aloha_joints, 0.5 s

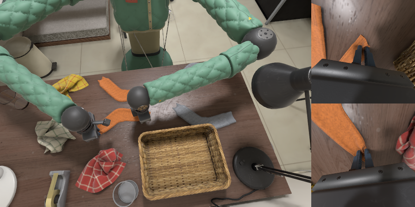R joints 97 47 -104 100 -87 80 -52, 805 -251 14, 0 0 -100, 97 24 0, 11. L joints 91 26 -95 101 90 -85 -1, 747 -30 14, 0 0 -100, 97 24 0, 10. Torso joints 449. Base. Camera 997 16 740, -40 2 -92, 9 100 -1
[1.589, 0.446, -1.665, 1.757, 1.564, -1.479, -0.021, 0.09, 1.699, 0.824, -1.816, 1.743, -1.514, 1.402, -0.905, 0.10, 0.449, 0.000, 0.000, 0.000]

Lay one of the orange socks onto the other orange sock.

[1.588, 0.446, -1.666, 1.757, 1.563, -1.479, -0.021, 0.07, 1.698, 0.823, -1.818, 1.745, -1.519, 1.400, -0.901, 0.03, 0.449, 0.000, 0.000, 0.000]
